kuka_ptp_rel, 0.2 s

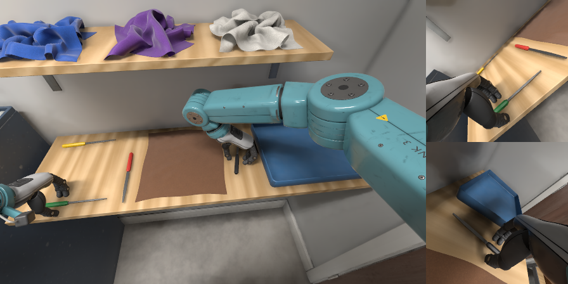R joints 95 4 -109 64 84 -106 165, 525 -127 15, 0 0 -100, -25 -97 0, 33, tips 15 23 124, 21 71 125, 4 71 126. L joints 52 86 -68 126 38 -48 61, 434 365 15, 0 0 -100, -100 0 0, 36, tips 15 -21 124, 21 -72 125, 4 -72 125. Torso joints 258. Base. Camera 165 -9 492, 67 -8 -74, -12 -99 0

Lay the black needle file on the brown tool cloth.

R: PTP_REL {A1 0.09, A2 0.10, A3 0.05, A4 0.26, A5 0.04, A6 -0.07, A7 0.14}
R: GRIP(27.9)
R: SET_thumb({thumb_x -0.2, thumb_y 5.3, thumb_z 0.0})
R: SET_index({index_x 0.0, index_y -5.2, index_z 0.0})
R: SET_middle({middle_x 0.0, middle_y -5.0, middle_z -0.1})
L: PTP_REL {A1 0.06, A2 0.09, A3 0.05, A4 0.14, A5 0.09, A6 -0.08, A7 -0.01}
L: GRIP(30.7)
L: SET_thumb({thumb_x 0.1, thumb_y -5.4, thumb_z 0.5})
L: SET_index({index_x 0.0, index_y 4.2, index_z 0.0})
L: SET_middle({middle_x 0.0, middle_y 5.0, middle_z 0.1})
